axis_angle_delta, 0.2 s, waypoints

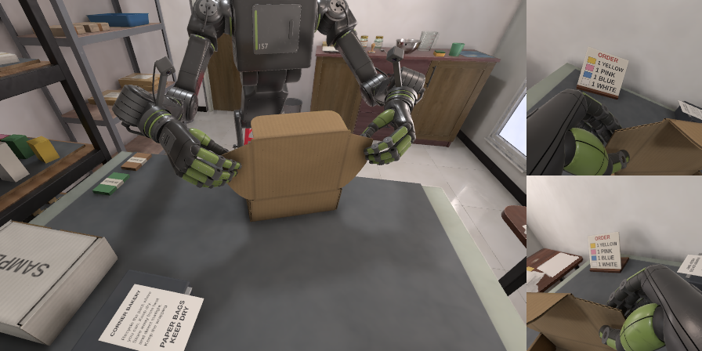R 630 -214 182, 4 85 -53, 100 -1 6, 16, tips 15 31 124, 21 62 125, 4 62 126, -12 62 122, -27 65 110. L 629 69 180, 14 -84 -52, -99 -13 -5, 16, tips 15 -31 125, 21 -62 125, 4 -62 126, -13 -62 121, -27 -65 110. Base. Camera 1009 -226 437, -78 15 -61, 19 98 -1

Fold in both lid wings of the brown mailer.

right position: 0.0 0.0 0.0; rotation: -0.39 -0.10 -0.91 0.8; thumb: 0.0 0.0 0.0; index: -0.1 0.1 0.0; middle: 0.0 -0.1 -0.1; ring: 0.0 0.0 0.0; little: 0.0 0.1 0.0
left position: 0.0 0.0 0.0; gripper: 1.5; thumb: 0.0 0.0 0.0; index: 0.0 0.0 0.0; middle: 0.0 0.0 0.0; ring: 0.0 0.1 0.0; little: 0.0 0.1 0.0
base: 0.0 0.0 0.0
